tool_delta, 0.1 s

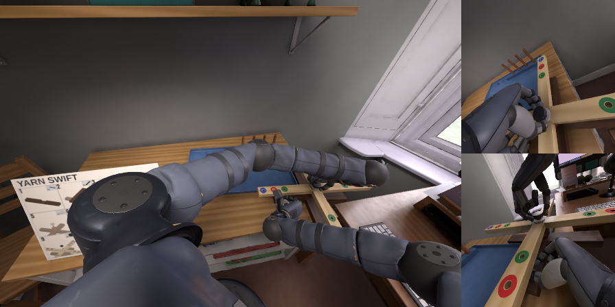R 238 604 354, -1 60 80, 100 -1 3, 1, tips 19 34 124, 17 56 124, 6 44 73, -10 41 65, -21 39 58. L 355 526 370, 0 100 0, 41 0 -91, 27, tips 15 -26 124, 23 -67 126, 6 -67 125, -10 -40 65, -21 -39 58. Base. Head 46 44. Camera 638, 0 69 72, 100 0 0

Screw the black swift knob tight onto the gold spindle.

R490499506501497501504t497499501i498505502m500500500r500500500l501500500 L501498501499500555484t501485496i499506498m500507498r500500497l501499497 B500500500
